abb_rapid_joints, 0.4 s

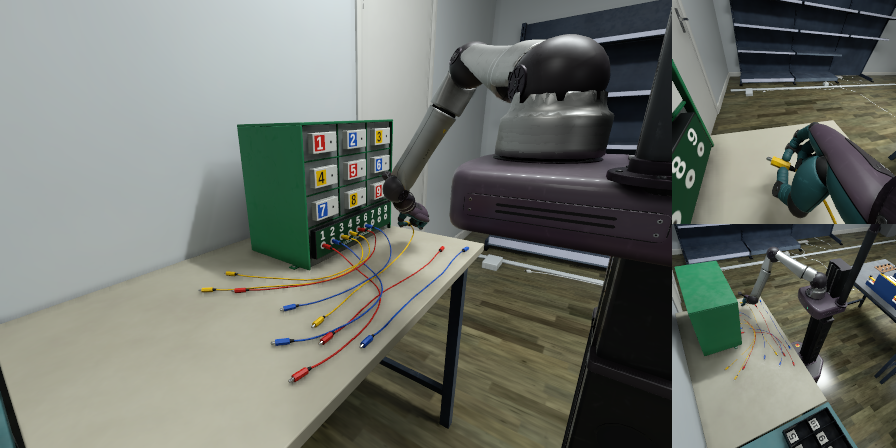R joints 53 78 27 90 58 -61 10, 476 -391 62, 42 -29 -86, -52 -85 4, 2, tips 18 34 106, 19 58 107, 7 45 63, -10 43 56, -22 42 51. Torso joints 865. Base. Camera -9 576 418, 61 -73 -31, -77 -63 -3
MoveAbsJ [52.6,78.0,27.3,89.9,58.1,-60.7,10.1], vmax, fine, tool0;
g_MoveTo 2.2;
Set_thumb [18.0,34.3,105.7];
Set_index [19.1,57.8,107.1];
Set_middle [6.6,45.2,63.4];
Set_ring [-10.2,43.1,56.1];
Set_little [-22.2,41.9,51.3];
Set_torso [865.4];
Set_base [0.0,0.0,0.0];

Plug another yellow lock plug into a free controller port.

MoveAbsJ [56.9,76.4,22.6,91.3,33.3,-44.4,8.4], vmax, fine, tool0;
g_MoveTo 0.0;
Set_thumb [18.8,40.3,102.7];
Set_index [19.5,50.7,103.0];
Set_middle [6.6,45.2,62.4];
Set_ring [-10.6,42.6,55.5];
Set_little [-21.2,41.1,51.2];
Set_base [0.0,0.1,0.0];
